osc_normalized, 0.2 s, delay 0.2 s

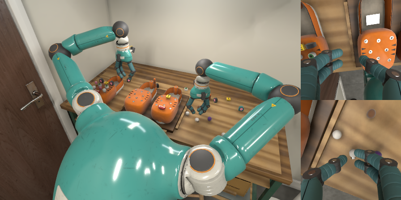R 448 -63 75, 0 0 -100, 69 -72 0, 12, tips 0 -15 145, 12 14 146, -12 14 146. L 378 311 183, -1 0 -100, 1 -100 0, 30, tips 0 24 145, 12 -23 146, -12 -23 146. Base. Camera -213 -284 678, 62 47 -62, 58 -81 -3

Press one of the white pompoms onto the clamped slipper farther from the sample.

[0.001, 0.002, -0.004, 0.000, 0.000, 0.000, 0.58, 0.000, 0.000, 0.000, 0.000, 0.000, 0.000, 0.000, 0.000, 0.000, 0.000, 0.000, 0.000, 0.000, 0.000, 0.000, 0.52, 0.000, 0.000, 0.000, 0.000, 0.000, 0.000, 0.000, 0.000, 0.000, 0.000, 0.000, 0.000]
